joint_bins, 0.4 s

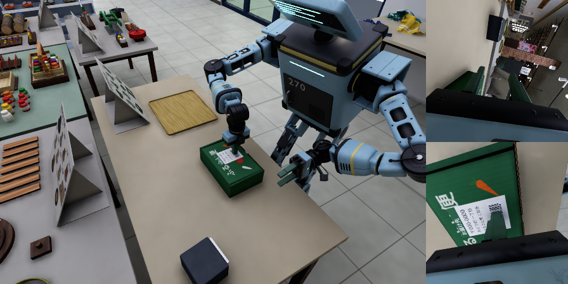R joints 98 19 -89 93 76 -87 -8, 480 -49 90, 0 0 -100, -99 15 0, 0. L joints 96 55 -121 133 -32 -77 22, 481 209 145, 97 -13 -21, 21 -3 98, 50. Torso joints 445. Base. Camera 1051 528 888, -45 -58 -68, -79 62 -1

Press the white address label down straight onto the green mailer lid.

131 129 130 131 131 125 129 1 128 128 128 128 128 128 128 116 128 128 128 128
